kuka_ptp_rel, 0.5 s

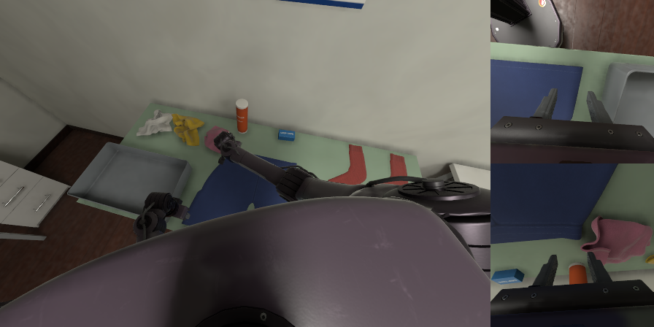R joints 30 -2 -43 48 18 -61 54, 613 -82 111, 40 -23 -88, 49 87 0, 50. L joints -24 2 2 107 -20 -83 -11, 324 221 111, 0 0 -100, 50 87 0, 50. Torso joints 945. Base. Head -15 62. Camera 117 -16 857, 45 -12 -88, -26 -97 0

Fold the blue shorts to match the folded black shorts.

R: PTP_REL {A1 -0.06, A2 0.31, A3 -0.16, A4 0.75, A5 -0.17, A6 -0.55, A7 0.18}
L: PTP_REL {A1 -0.09, A2 -0.26, A3 0.38, A4 0.56, A5 -0.70, A6 -0.49, A7 0.27}
SET_torso({t1 -27.1})
